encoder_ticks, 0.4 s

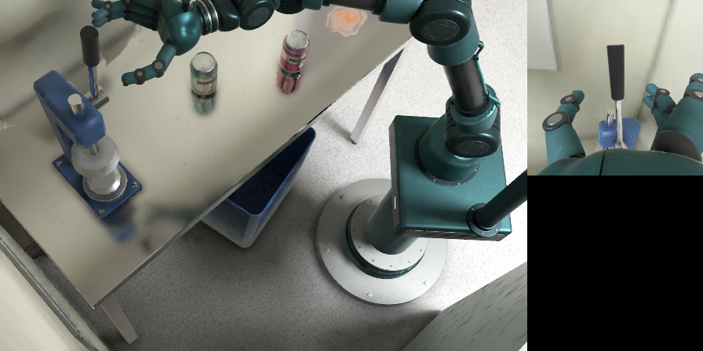R joints 6 22 75 -37 -12 77, 789 116 1407, 86 50 9, 48 -86 14, 97, tips 0 -60 145, 35 103 129, 12 55 147, -12 56 147, -35 102 129. Camera 611 725 2373, -7 -38 -92, -100 -3 8
2115,2303,2906,1631,1915,2925,97,0,-60,145,35,103,129,12,55,147,-12,56,147,-35,102,129

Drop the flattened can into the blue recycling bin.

2031,2251,3122,1841,1835,2942,92,0,-57,144,35,103,129,12,53,147,-12,53,147,-35,103,129
